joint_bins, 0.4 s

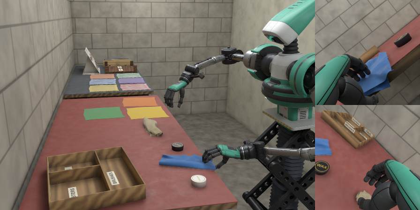R joints 101 79 -105 115 80 -34 17, 509 -249 177, 13 15 -98, 89 42 18, 36, tips 15 21 124, 21 72 125, 4 72 125, -13 73 121, -28 75 109. L joints 13 50 -65 116 -62 -49 102, 425 99 2, 66 -14 -74, -72 18 -67, 48, tips 15 -16 124, 21 -79 125, 4 -80 125, -13 -77 122, -28 -80 110. Torso joints 279. Base. Camera 868 1315 641, -16 -95 -28, -99 16 0

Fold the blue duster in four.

128 128 128 128 128 128 128 95 128 128 128 128 128 128 128 128 128 128 128 128 128 128 128 129 128 129 129 131 129 125 54 129 115 125 128 136 127 128 134 128 128 131 128 128 132 128 128 128 128 128
